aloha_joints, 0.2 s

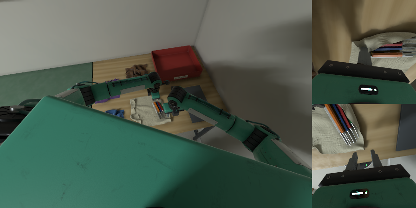R joints 42 16 -78 102 44 -95 49, 424 20 93, 0 0 -100, 49 -87 0, 40. L joints 38 31 -66 88 47 -82 -9, 536 169 17, -1 0 -100, -87 -50 0, 0. Torso joints 788. Base. Head 18 62. Camera 117 21 779, 44 14 -88, 31 -95 0
[0.655, 0.539, -1.145, 1.540, 0.819, -1.437, -0.165, 0.00, 0.738, 0.277, -1.361, 1.783, 0.774, -1.666, 0.863, 0.36, 0.788, 0.000, 0.000, 0.000, 0.315, 1.082]

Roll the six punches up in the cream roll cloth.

[0.656, 0.536, -1.145, 1.533, 0.819, -1.434, -0.168, 0.00, 0.738, 0.277, -1.361, 1.783, 0.774, -1.666, 0.863, 0.36, 0.788, 0.000, 0.000, 0.000, 0.313, 1.083]
